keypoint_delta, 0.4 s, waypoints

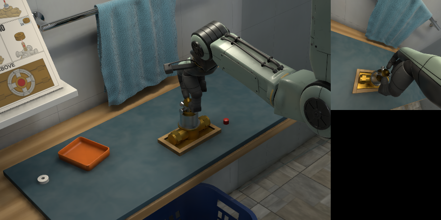R 27 693 1132, 0 100 -1, -23 1 97, 20, tips 22 29 128, 23 83 131, 8 52 89, -13 48 80. Camera 814, -3 53 85, 100 6 0

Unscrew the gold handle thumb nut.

R500500498480500496517500505t500499501i500500499m500500500r500500500
